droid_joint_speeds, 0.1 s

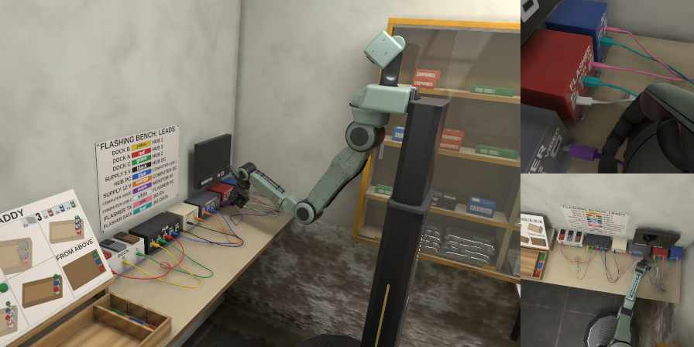R joints 5 22 90 -16 -87 95, 723 -88 43, 46 32 -83, 2 -94 -35, 0, tips 22 47 129, 25 64 131, 8 53 82, -14 49 73. Torso joints 604. Base. Camera -286 1391 817, 47 -83 -31, -85 -51 7

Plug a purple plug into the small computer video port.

[0.22, 0.05, 0.05, 0.58, -0.16, 0.05, 1.00, 0.000, 0.000, 0.000, -0.010, 0.001, 0.001, 0.000, 0.000, 0.000, 0.000, 0.000, 0.000, 0.000, 0.000, 0.000, 0.00]
